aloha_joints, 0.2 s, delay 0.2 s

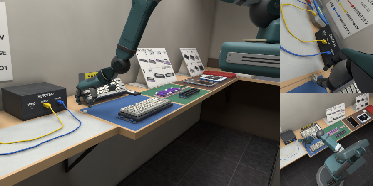R joints -22 65 95 -30 -19, 647 238 864, 30 -9 -95, 78 59 19, 15, tips 15 26 125, 16 68 126, 7 43 74. Torso joints 770. Camera -23 775 1138, 56 -79 -25, -80 -59 6
[-0.380, 1.129, 1.666, -0.522, -0.334, 0.15, 0.015, 0.026, 0.125, 0.016, 0.068, 0.126, 0.007, 0.043, 0.074, 0.770]

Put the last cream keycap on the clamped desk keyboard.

[-0.400, 1.108, 1.626, -0.348, -0.630, 0.16, 0.015, 0.025, 0.125, 0.016, 0.068, 0.126, 0.007, 0.043, 0.074, 0.770]
